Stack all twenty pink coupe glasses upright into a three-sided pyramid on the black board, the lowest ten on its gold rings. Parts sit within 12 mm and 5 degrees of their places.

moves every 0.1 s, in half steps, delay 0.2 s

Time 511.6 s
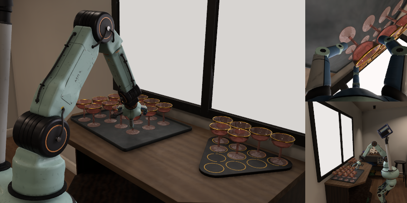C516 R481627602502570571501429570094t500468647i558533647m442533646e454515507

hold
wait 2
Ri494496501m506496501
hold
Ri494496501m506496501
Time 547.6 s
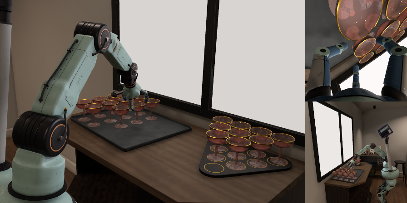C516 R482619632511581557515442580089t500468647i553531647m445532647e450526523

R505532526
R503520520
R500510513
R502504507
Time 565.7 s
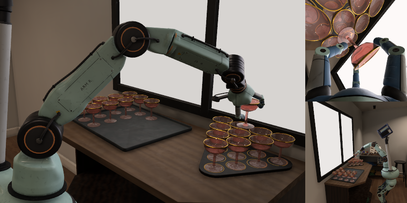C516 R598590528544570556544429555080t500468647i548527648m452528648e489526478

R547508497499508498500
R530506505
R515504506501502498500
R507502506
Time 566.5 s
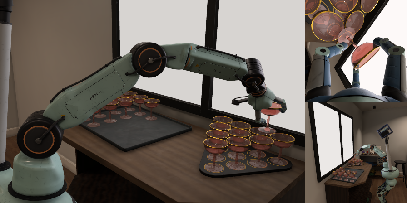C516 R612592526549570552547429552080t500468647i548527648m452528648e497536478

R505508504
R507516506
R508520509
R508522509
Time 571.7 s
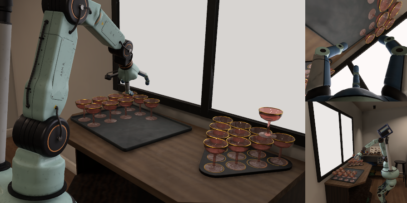C516 R476585594515578560519438576095t500468647i558534647m442533647e438499483

R407522554500488500500
R405524553500488500500
R405526553499488502500
R408528552498488501500
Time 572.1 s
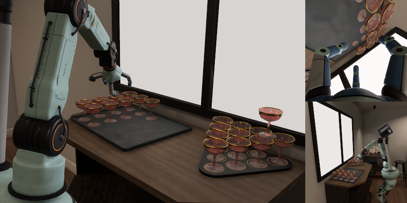C516 R455590605510579561512438578095t500468647i558534647m442533647e436502492

R408530552498490501500
R409534553499492502500
R409538553499492502500
R414540552498492501500
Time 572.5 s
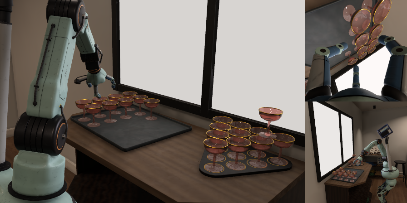C516 R432597619504580560506440580095t500468647i558534647m442533647e431507504

R418542551498494499500
R427542549500494500500
R451536540
R473528528499498502500
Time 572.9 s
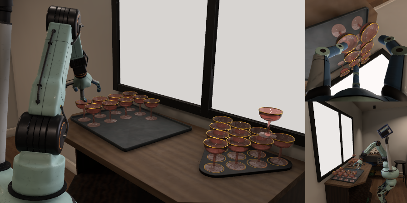C516 R416605629502581558502442581095t500468647i558534647m442533647e425515517

R490516514
R498506506
hold
hold
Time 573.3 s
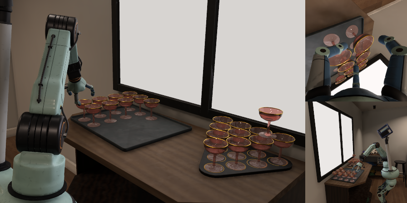C516 R411611634500582558502442582095t500468647i558534647m442533647e423519522

hold
R501510504
R501522511
R502536521
R502546530
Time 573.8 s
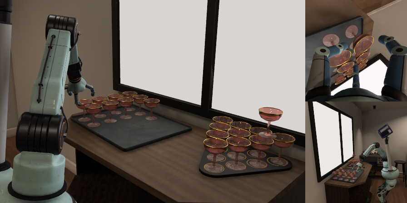C516 R411612635500581558502442581095t500468647i558534647m442533647e423521523

R501548532
R499542531
R500532527
R500520523
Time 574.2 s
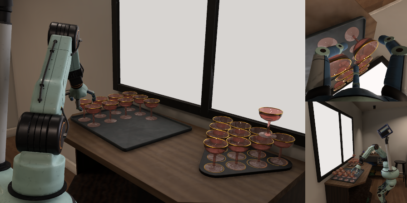C516 R411622641500582558502442582095t500468647i558534647m442533647e422529531

R500510515
R500504506
R499500502
hold
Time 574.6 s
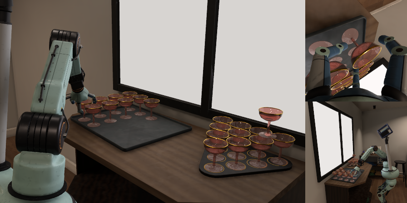C516 R411626645500581558502442581095t500468647i558534647m442533647e422532533

hold
Ri494496501m506496501
hold
Ri494496501m506496501
Ri494496501m506497501
Ri495497500m505497500
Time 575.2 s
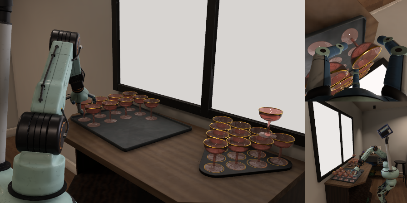C516 R411626645500581558502442581087t500468647i553531648m447530647e422532533

Ri496498500m504498500
Ri497499500m503498500
Ri497499500m504498500
Ri496498500m505498500
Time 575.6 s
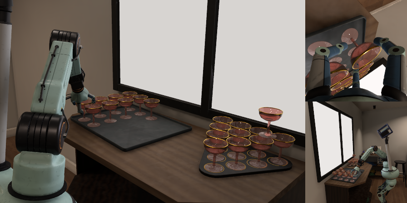C516 R411626645500581558502442581079t500468647i548527648m452527648e422532533

Ri495498500m506498500
Ri494498500m507498500
Rm507499500
Ri493499500
R500494500
R500484500
R501464498
R499446496501502498500
R497428497501506498500
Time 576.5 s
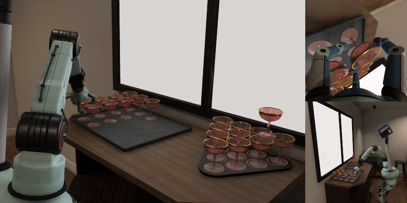C516 R411623645500581558502442581079t500467647i548527648m453527648e422531532

R494410498500508500500
R494400498500512500500
R496398499500516500500
R501402496500518500500
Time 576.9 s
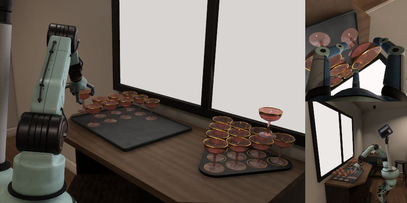C516 R410606644503581558506442581079t500468647i548527648m453527648e421524527

R512410493500518500500
R530424484500520500500
R550436473500522500500
R570452462500524500500
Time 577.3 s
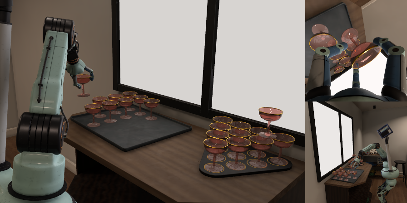C516 R412586643511581557516442580079t500468647i548527648m453527648e420519522

R582466455500524500500
R589482453498524499500
R593492452498524499500
R593500452500522500500
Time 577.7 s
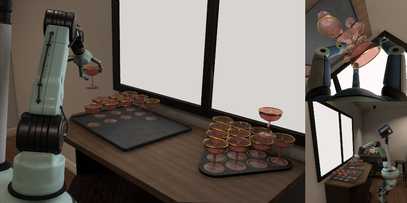C516 R431576633522581554532442575079t500468647i548527648m453527648e426513514

R591504452500520500500
R593508452499520498500
R593510452499520498500
R591512452500520500500
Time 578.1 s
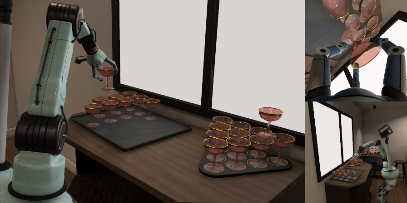C516 R449577624529581550542442570079t500468647i548527648m453527648e432508506

R594512451500520500500
R593512452498520499500
R593512454498520499500
R593514452500520500500
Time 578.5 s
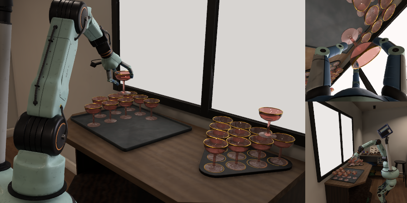C516 R470579613536581546552442563079t500468647i548527648m453527648e436506501

R593514452501520498500
R591512452501522498500
R591512452500522500500
R593512452498520499500
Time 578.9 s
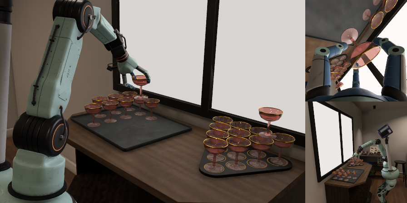C516 R491582602542581540561442554079t500468647i548527648m453527648e441506498

R593512452499520498500
R591512452501522498500
R591514452500522500500
R594514451500522500500
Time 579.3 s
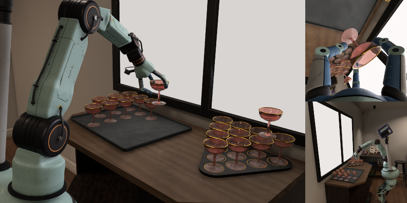C516 R511585592548582532569442544079t500468647i548527648m453527648e446507497

R593512452499522498500
R591510452499522498500
R591510452501522498500
R594508451501522498500
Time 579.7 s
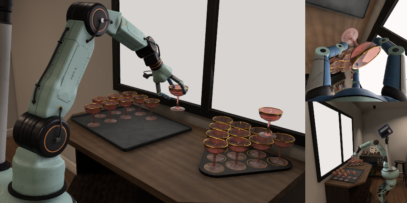C516 R532588581553582524575442532079t500468647i548527648m453527648e453510498

R594508451500522500500
R591504452500522500500
R592502450499522498500
R592498450499522498500
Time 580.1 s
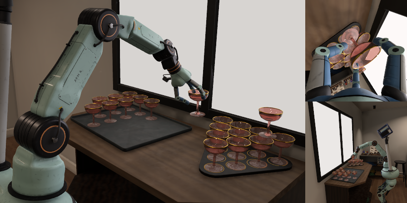C516 R553590570555582515580443519079t500468647i548527648m453527648e462515500

R592498450501524498500
R591498454501522498500
R588498457501520498500
R578498462499516498500
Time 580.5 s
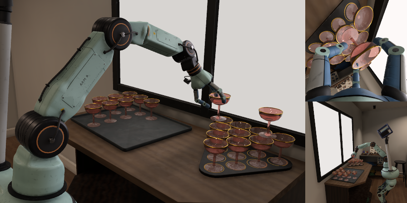C516 R573590558557582505582443505079t500468647i548527648m453527648e473523501

R564500473499512498500
R547502483501508498500
R532504491
R516502496
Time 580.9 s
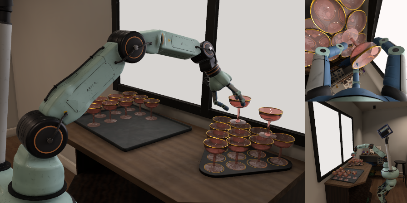C516 R590590550558582498582442496079t500468647i548527648m453527648e482532503

hold
hold
hold
R502500501500502500500
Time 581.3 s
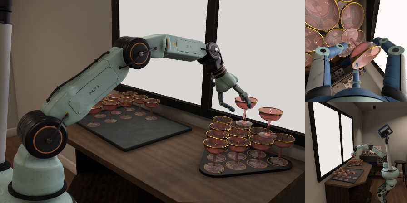C516 R592591550558581498581442496079t500468647i548527648m453527648e484534503

R504500499
hold
hold
R500500500
